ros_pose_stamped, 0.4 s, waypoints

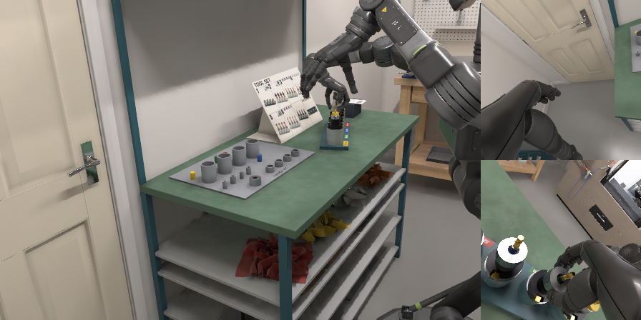R 411 -557 156, 0 0 -100, -100 1 0, 35, tips 17 21 124, 24 70 125, 7 71 125, -10 43 56, -22 42 51. L 407 291 422, 0 0 -100, -97 -25 0, 96, tips 15 12 123, 21 -106 124, 4 -106 125, -13 -107 122, -28 -104 102. Base. Camera 362 1362 668, 23 -90 -37, -97 -23 -5
right_pose: {position: {x: 0.4109, y: -0.5570, z: 0.1562}, orientation: {x: 0.704, y: -0.710, z: -0.001, w: 0.002}}
right_gripper: {position: 0.0346}
right_thumb: {thumb_x: 0.0169, thumb_y: 0.0208, thumb_z: 0.1242}
right_index: {index_x: 0.0240, index_y: 0.0700, index_z: 0.1249}
right_middle: {middle_x: 0.0069, middle_y: 0.0708, middle_z: 0.1250}
right_ring: {ring_x: -0.0099, ring_y: 0.0433, ring_z: 0.0557}
right_little: {little_x: -0.0218, little_y: 0.0417, little_z: 0.0511}
left_pose: {position: {x: 0.4065, y: 0.2910, z: 0.4223}, orientation: {x: -0.790, y: 0.613, z: 0.000, w: 0.001}}
left_gripper: {position: 0.0960}
left_thumb: {thumb_x: 0.0151, thumb_y: 0.0120, thumb_z: 0.1231}
left_index: {index_x: 0.0211, index_y: -0.1057, index_z: 0.1242}
left_middle: {middle_x: 0.0040, middle_y: -0.1062, middle_z: 0.1253}
left_ring: {ring_x: -0.0125, ring_y: -0.1069, ring_z: 0.1215}
left_little: {little_x: -0.0281, little_y: -0.1044, little_z: 0.1022}
base: {forward: 0.0000, left: 0.0000, turn_left: 0.000}

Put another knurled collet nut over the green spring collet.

right_pose: {position: {x: 0.4129, y: -0.5555, z: 0.1550}, orientation: {x: 0.343, y: -0.939, z: 0.002, w: -0.001}}
right_gripper: {position: 0.0201}
right_thumb: {thumb_x: 0.0159, thumb_y: 0.0345, thumb_z: 0.1223}
right_index: {index_x: 0.0226, index_y: 0.0623, index_z: 0.1232}
right_middle: {middle_x: 0.0067, middle_y: 0.0645, middle_z: 0.1234}
right_ring: {ring_x: -0.0101, ring_y: 0.0436, ring_z: 0.0555}
right_little: {little_x: -0.0214, little_y: 0.0417, little_z: 0.0511}
left_pose: {position: {x: 0.4069, y: 0.2912, z: 0.4222}, orientation: {x: -0.790, y: 0.614, z: 0.000, w: 0.001}}
base: {forward: 0.0000, left: 0.0001, turn_left: 0.000}
